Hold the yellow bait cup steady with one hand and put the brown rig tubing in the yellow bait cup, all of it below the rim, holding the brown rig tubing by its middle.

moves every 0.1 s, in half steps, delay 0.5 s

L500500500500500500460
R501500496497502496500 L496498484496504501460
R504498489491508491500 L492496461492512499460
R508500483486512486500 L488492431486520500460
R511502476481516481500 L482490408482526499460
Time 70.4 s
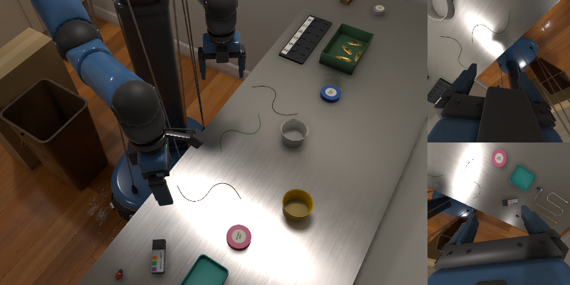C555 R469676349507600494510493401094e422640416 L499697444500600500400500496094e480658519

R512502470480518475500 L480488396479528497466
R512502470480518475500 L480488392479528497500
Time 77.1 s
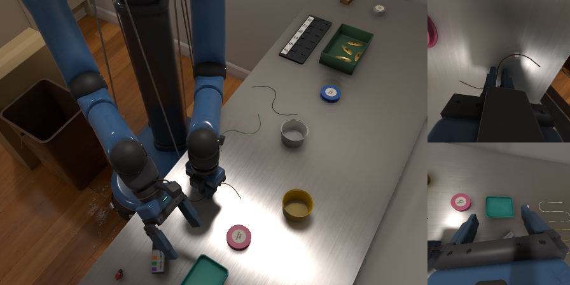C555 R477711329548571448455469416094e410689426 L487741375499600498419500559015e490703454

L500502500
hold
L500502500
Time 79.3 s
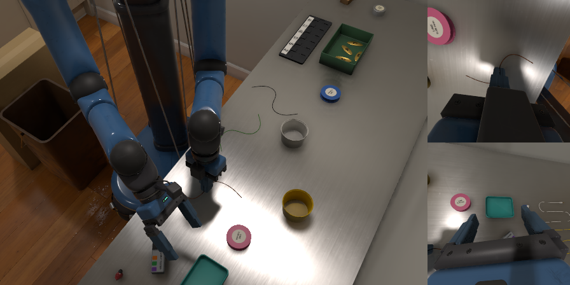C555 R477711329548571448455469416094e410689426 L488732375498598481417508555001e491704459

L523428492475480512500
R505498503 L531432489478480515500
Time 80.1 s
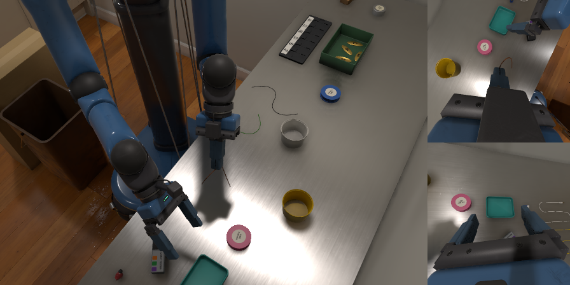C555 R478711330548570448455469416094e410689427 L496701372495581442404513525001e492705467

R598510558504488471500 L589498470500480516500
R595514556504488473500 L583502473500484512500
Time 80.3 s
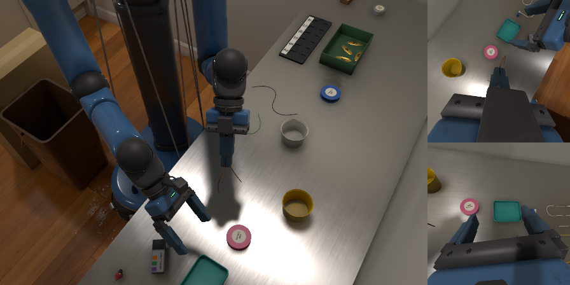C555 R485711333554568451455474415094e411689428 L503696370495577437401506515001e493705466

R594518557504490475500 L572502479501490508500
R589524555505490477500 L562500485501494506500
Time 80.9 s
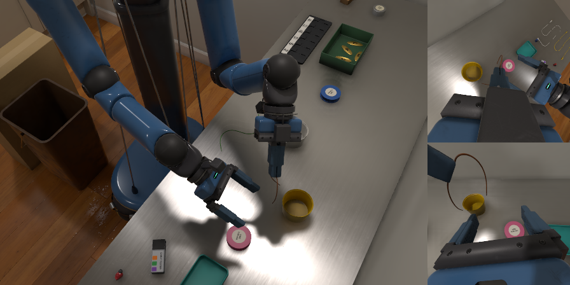C555 R517714352578550463462492408094e417690433 L530693360495575434401486492001e503702453

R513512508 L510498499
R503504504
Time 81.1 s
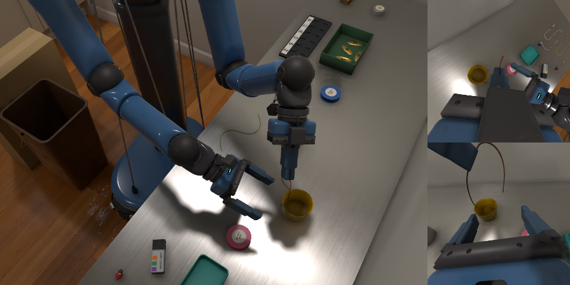C555 R527717359584544467465497406094e420689434 L537694359495575435402484490001e507700450

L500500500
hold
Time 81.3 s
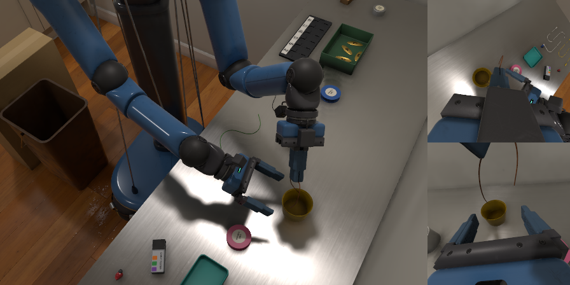C555 R533721363586540469466499406094e423687434 L541694358495575434402484489001e509699449

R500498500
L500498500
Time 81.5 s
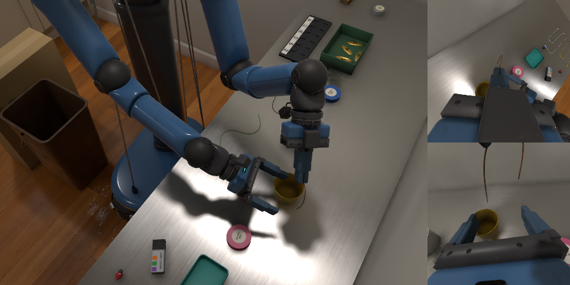C555 R536723364587538469467500406094e426686434 L543694357495575435402484489001e510699448

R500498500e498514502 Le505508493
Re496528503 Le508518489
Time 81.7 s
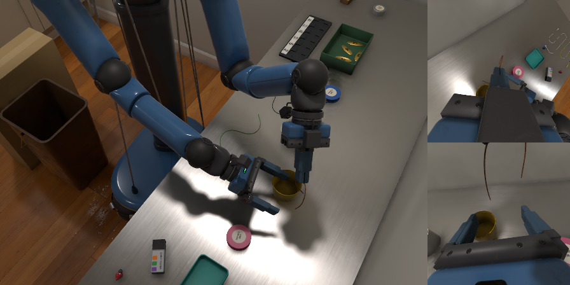C555 R536723364587538469467500406094e426685434 L543694357495575434402484489001e510699448

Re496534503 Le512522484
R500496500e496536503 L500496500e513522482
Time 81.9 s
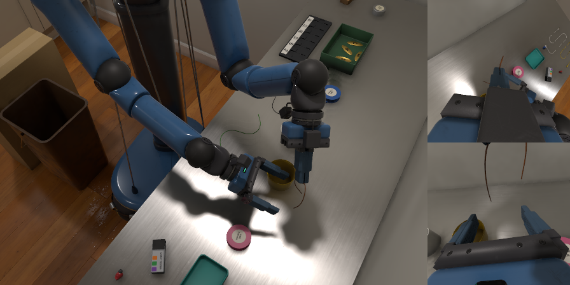C555 R536723364587538469467500406094e426686434 L543694357496575434402484489001e510699448

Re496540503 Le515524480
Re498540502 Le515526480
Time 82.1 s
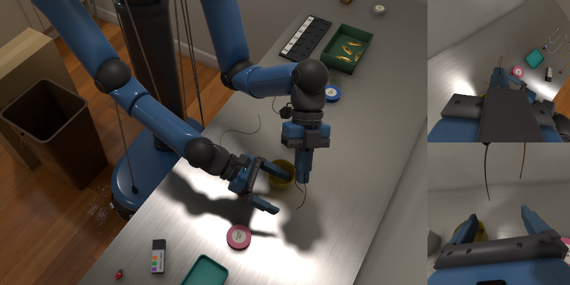C555 R536723364587538469467500406094e426685434 L543694357496575434402484489001e510699448

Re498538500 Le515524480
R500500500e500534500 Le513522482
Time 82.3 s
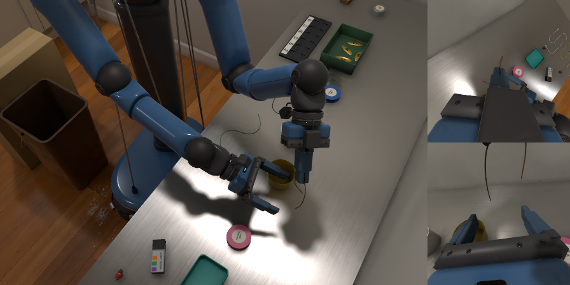C555 R536723364587538469467500406094e426688434 L543694357496575435402484489001e511701447

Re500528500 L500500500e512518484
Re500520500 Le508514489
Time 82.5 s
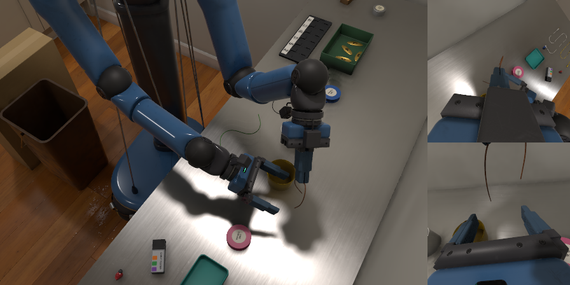C555 R536723364587538469467500406094e425692435 L543694357496575434402485489001e512703445

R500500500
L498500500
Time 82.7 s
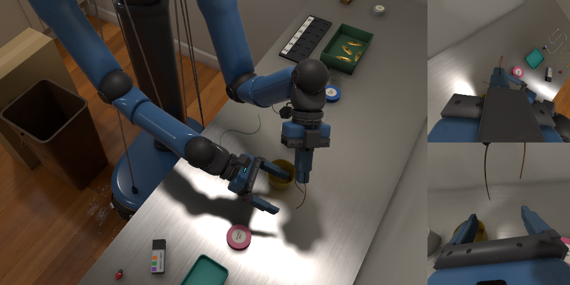C555 R536723364587538469467500406094e425697435 L543694357496575435402485489001e514706442

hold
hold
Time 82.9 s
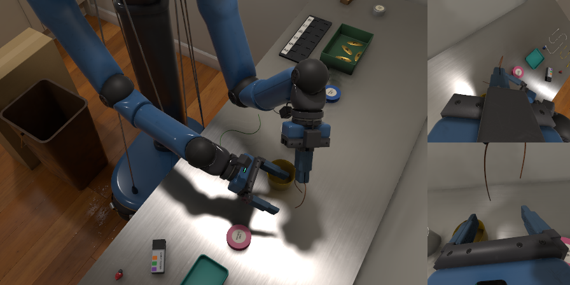C555 R536723364587538469467500406094e425701435 L543694357496575434402485489001e516709440

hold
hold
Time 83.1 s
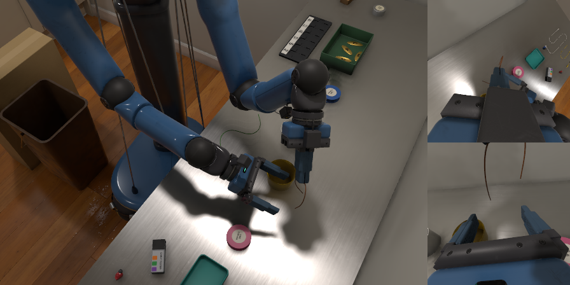C555 R536723364587538469467500406094e425703435 L543694357496575435402485489001e516710439

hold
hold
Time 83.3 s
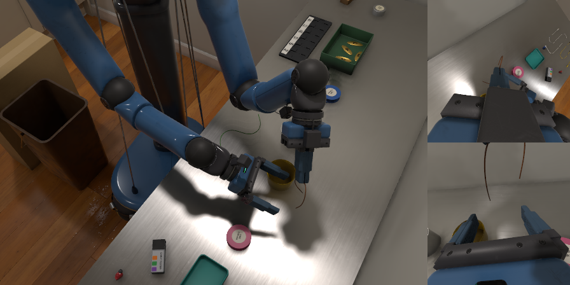C555 R536723364587538469467500406094e425703435 L543694357496575434402485489001e517710439

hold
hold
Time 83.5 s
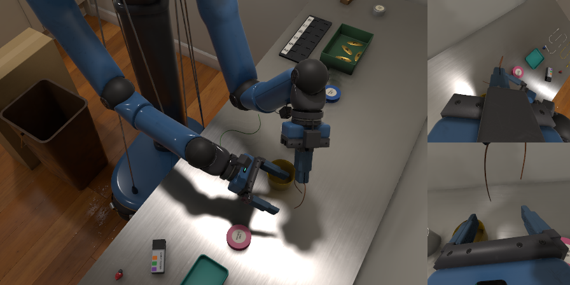C555 R536723364587538469467500406094e425703435 L543694357496575434402485489001e516710439

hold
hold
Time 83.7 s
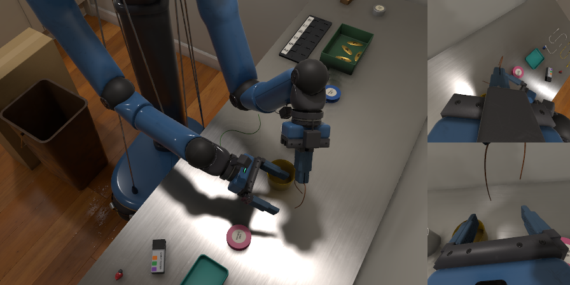C555 R536723364587538469467500406094e425703435 L543694357496575434402485489001e516710439

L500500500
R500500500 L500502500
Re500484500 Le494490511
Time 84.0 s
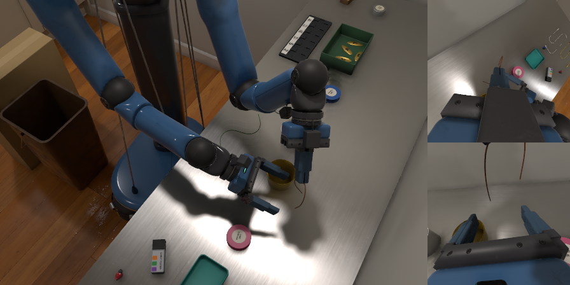C555 R536723364587538469467500406094e425703435 L543694357496575434402485489001e516710439

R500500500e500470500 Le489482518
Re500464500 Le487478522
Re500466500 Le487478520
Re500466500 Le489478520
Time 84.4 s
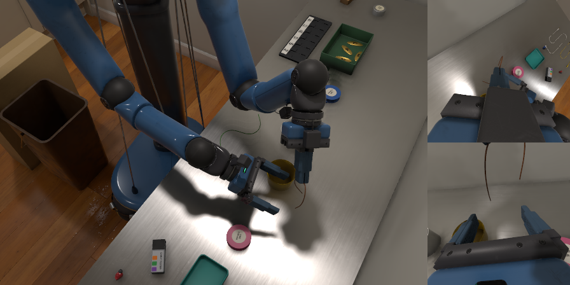C555 R536723364587538469467500406094e425703435 L543694357496575434402485489001e516710439

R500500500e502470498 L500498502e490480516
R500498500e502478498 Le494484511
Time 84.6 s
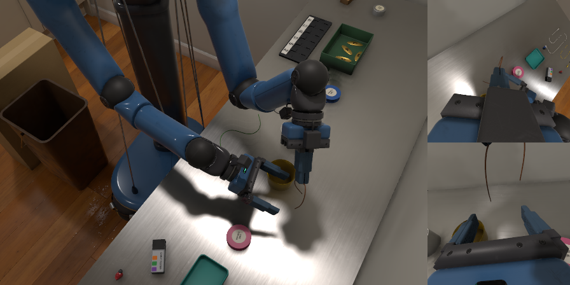C555 R536723364587538469467500406094e425702435 L543694357495575435402484489001e516710440

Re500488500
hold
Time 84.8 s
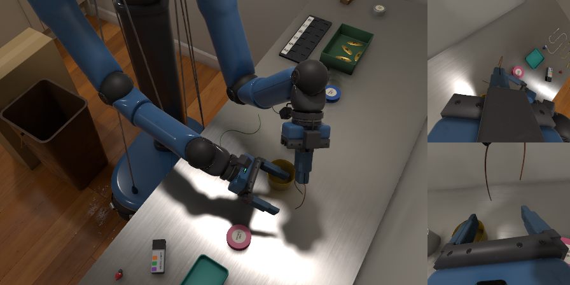C555 R536723364587538469467500406094e425698435 L543694357495575435402484489001e514707442

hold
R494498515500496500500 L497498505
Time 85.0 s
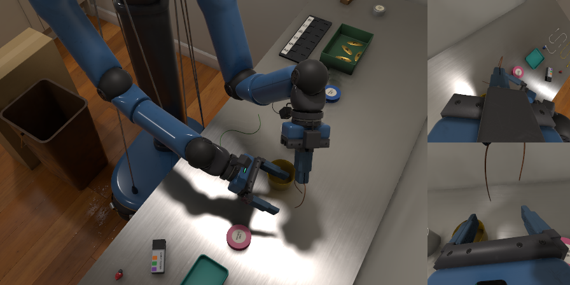C555 R536723364587538469467500406094e425694435 L543694357495575434402484489001e513705444

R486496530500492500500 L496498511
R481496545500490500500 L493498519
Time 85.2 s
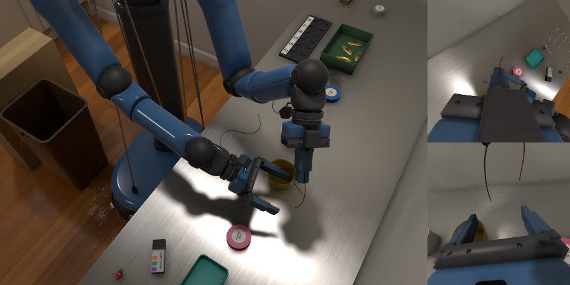C555 R536723364587538469467500406094e425692435 L543694357495575435402484489001e512703445

R476496558500488498500 L488498526
R475500562498486498500 L485498535
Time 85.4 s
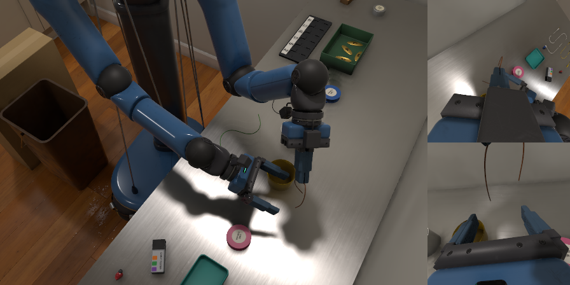C555 R536723364587538469467500406094e425691435 L543694357496575435402484489001e512703446

R479504560498486500500 L482500543
R489516550500488500500 L481500545
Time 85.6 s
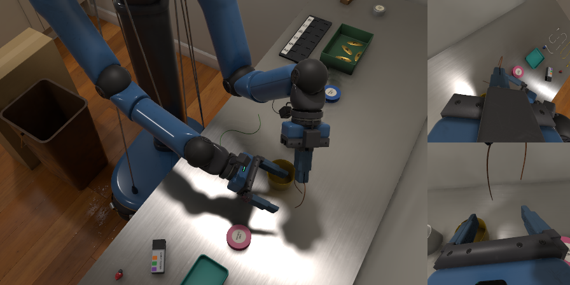C555 R536723365588538470468500405094e425692435 L543694358496575434402485489001e512703446

R500532538502490498500 L482500543
R517542520502494498500 L484500541
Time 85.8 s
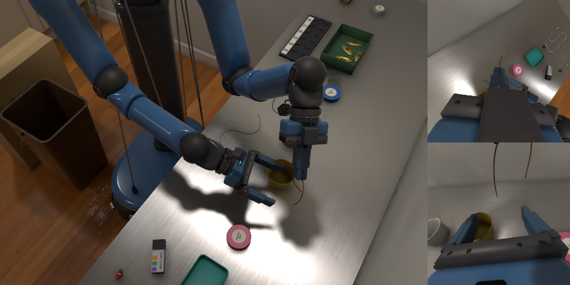C555 R533723372589538475472500404094e421695438 L542694360496575434402485489001e511703447

R535542501 L485500537
R537534492 L488500530
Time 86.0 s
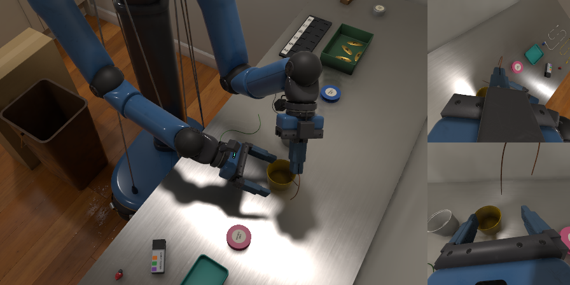C555 R530723379590538479478499403094e417699442 L540694365496575434402485489001e510704450

R531524493 L490500526
R524516496 L493500519
